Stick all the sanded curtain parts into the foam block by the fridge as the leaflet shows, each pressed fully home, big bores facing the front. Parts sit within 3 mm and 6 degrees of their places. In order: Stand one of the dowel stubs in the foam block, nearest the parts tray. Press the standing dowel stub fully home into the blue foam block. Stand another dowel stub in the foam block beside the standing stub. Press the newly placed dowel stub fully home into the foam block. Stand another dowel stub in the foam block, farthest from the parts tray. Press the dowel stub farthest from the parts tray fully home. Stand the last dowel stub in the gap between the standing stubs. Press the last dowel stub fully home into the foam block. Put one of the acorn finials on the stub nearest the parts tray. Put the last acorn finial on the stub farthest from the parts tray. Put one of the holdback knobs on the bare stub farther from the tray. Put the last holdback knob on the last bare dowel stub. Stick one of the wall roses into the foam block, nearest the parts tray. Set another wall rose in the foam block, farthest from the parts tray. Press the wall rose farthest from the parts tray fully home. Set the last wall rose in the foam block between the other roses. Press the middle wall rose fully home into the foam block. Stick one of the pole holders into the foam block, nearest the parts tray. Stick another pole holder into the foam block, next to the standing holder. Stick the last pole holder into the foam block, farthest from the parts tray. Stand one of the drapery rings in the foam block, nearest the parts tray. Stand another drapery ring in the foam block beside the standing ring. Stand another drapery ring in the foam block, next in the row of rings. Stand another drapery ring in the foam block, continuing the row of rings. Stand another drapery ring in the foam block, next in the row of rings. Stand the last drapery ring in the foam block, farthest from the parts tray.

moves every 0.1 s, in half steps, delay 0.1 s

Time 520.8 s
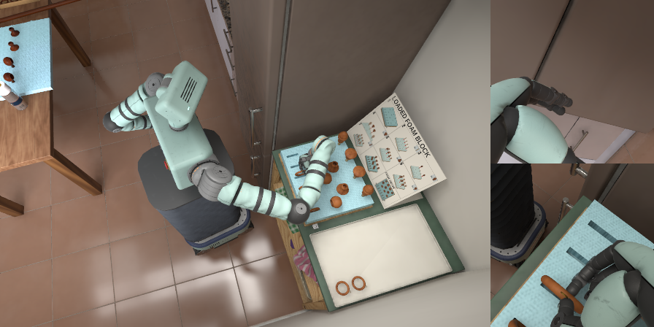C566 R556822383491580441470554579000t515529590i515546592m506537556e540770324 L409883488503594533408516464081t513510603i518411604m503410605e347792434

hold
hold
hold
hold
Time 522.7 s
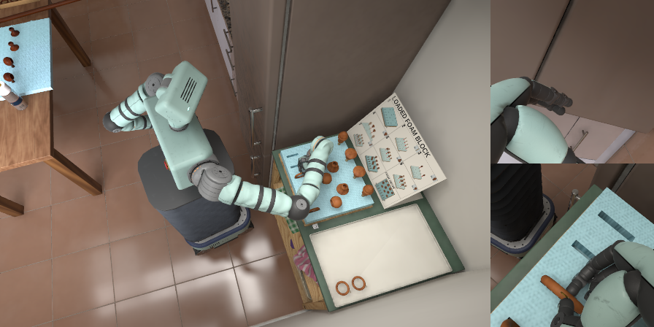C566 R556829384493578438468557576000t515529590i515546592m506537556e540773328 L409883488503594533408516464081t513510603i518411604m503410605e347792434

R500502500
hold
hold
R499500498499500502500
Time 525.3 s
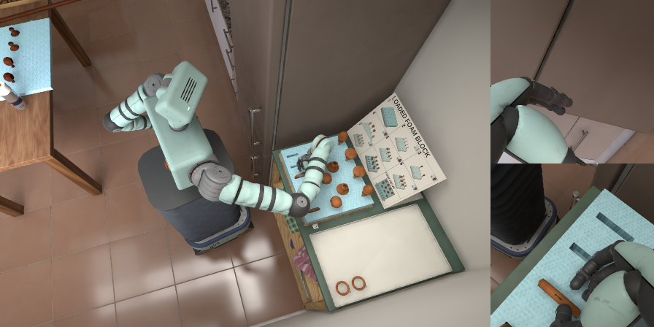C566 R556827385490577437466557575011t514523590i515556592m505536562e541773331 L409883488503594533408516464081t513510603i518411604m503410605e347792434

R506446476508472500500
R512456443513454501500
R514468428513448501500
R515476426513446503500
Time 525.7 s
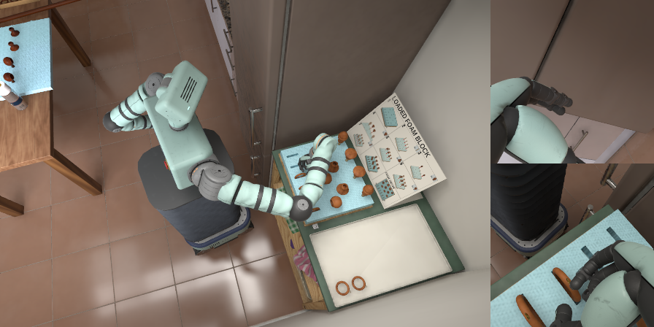C566 R559817378506582443448552568011t514523590i515556592m505536562e541765325 L409883488503594533408516464081t513510603i518411604m503410605e347792434

R518484427514446505500
R518488429512446505500
R517492429512446507500
R516494428511446510500
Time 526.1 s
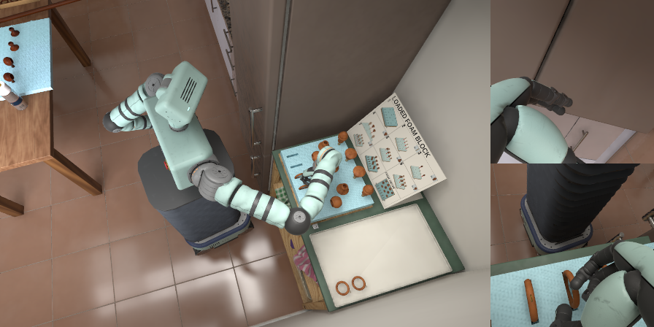C566 R564815362525588459422543545011t514523590i515556592m505536562e537757312 L409883488503594533408516464081t513510603i518411604m503410605e347792434

R518494427509446510500
R520496428509446510500
R520496428507446513500
R518494429507446513500
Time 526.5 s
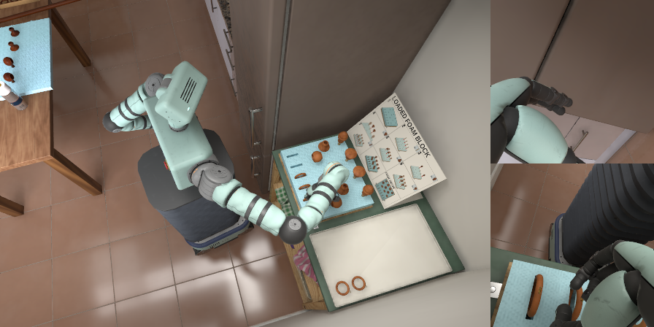C566 R568815347531593478407534512011t514523590i515556592m505536562e533751304 L409883488503594533408516464081t513510603i518411604m503410605e347792434

R521496430505446511500
R521496430503446512500
R521496430502446514500
R521498430500446515500
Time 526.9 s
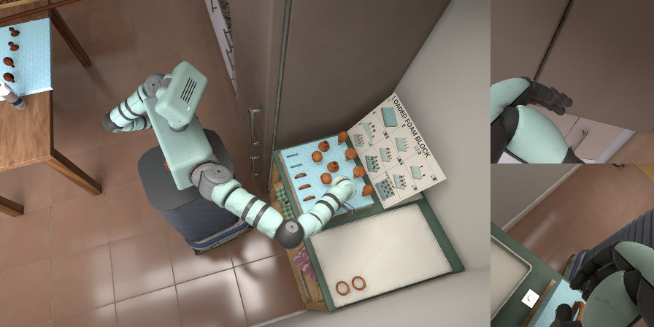C566 R573814331527596495407525474011t514523590i515556592m505536562e529746300 L409883488503594533408516464081t513510603i518411604m503410605e347792434

R521500432500446515500
R521504432497446513500
R521512432495446512500
R522518434495448512500
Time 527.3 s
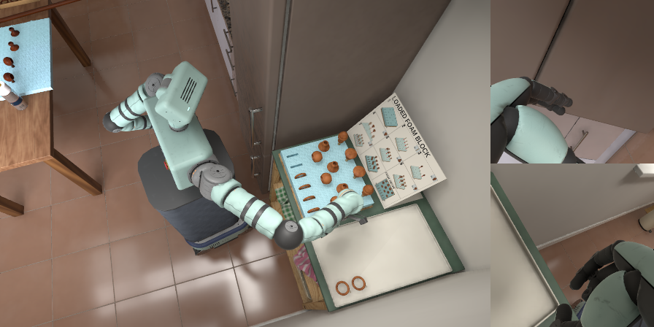C566 R577816315516599504423515438011t514523590i515556592m505536562e528744299 L409883488503594533408516464081t513510603i518411604m503410605e347792434

R518522443495454512500
R513522457494462508500
R508512477495478503500
hold
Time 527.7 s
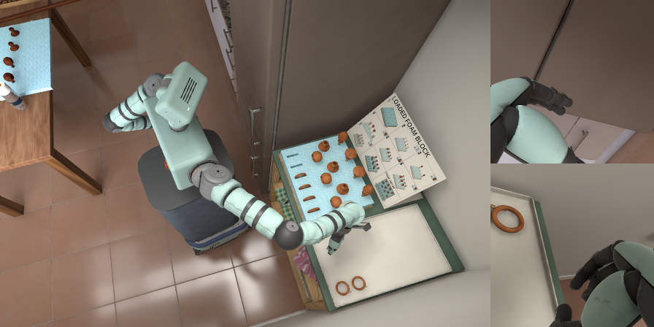C566 R581821304506600504445507417011t514523590i515556592m505536562e528745298 L409883488503594533408516464081t513510603i518411604m503410605e347792434

hold
hold
hold
hold
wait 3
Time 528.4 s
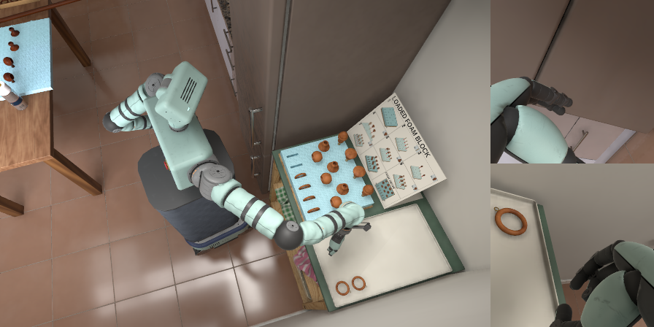C566 R581821304506600503446506416011t514523590i515556592m505536562e529745299 L409883488503594533408516464081t513510603i518411604m503410605e347792434

B499496500
B497484500
B495469501
R503504489 B493458501
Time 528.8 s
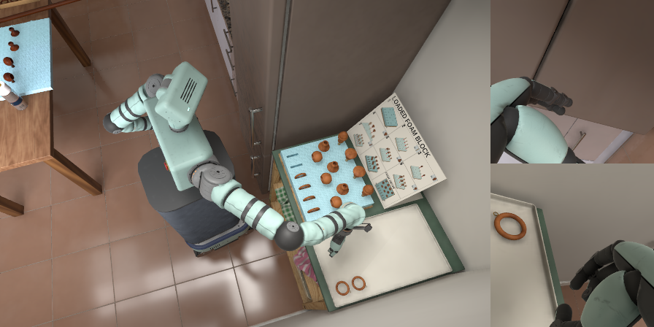C566 R582820301507600502446506416011t514523590i515556592m505536562e529745296 L410884484504595532408516464081t513510603i518411604m503410605e348792431

B492455501
B493461501
B496474501
hold
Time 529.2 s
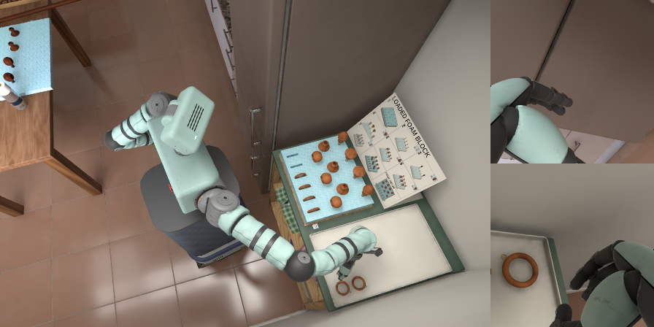C566 R588823280506600505446507416011t514523590i515556592m505536562e535745278 L415882464503594534408516464081t513510603i518411604m503410605e353792413

hold
hold
hold
hold
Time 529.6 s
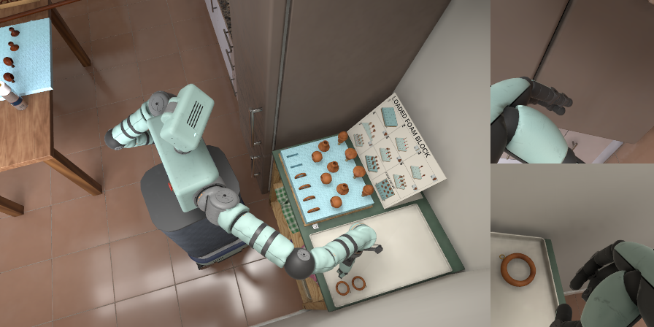C566 R588820283506600503447506416011t514523590i515556592m505536562e536745276 L415884466503594533408516464081t513510603i518411604m503410605e354792411

hold
hold
hold
hold
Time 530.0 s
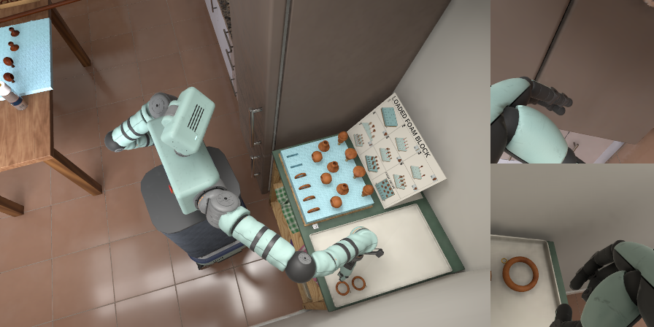C566 R588822281506600504447506416011t514523590i515556592m505536562e536745276 L415883464503594534408516464081t513510603i518411604m503410605e354792410

hold
R506514482499486502500
R511536464495474505500
R513556462496468507500
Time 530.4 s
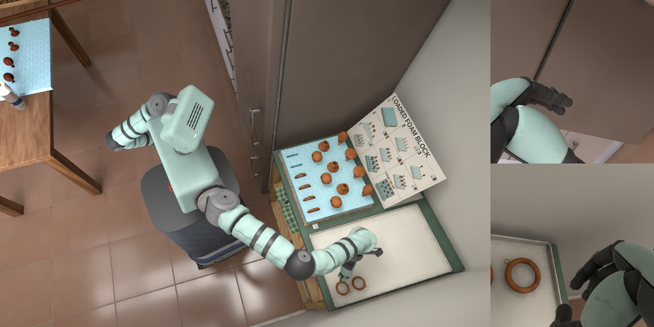C566 R589824279504600503453505412011t514523590i515556592m505536562e536746276 L415883465503594533408516464081t513510603i518411604m503410605e354792410

R511572464495470505500
R509568477497480503500
R504554491498490501500
R499528498498496499500
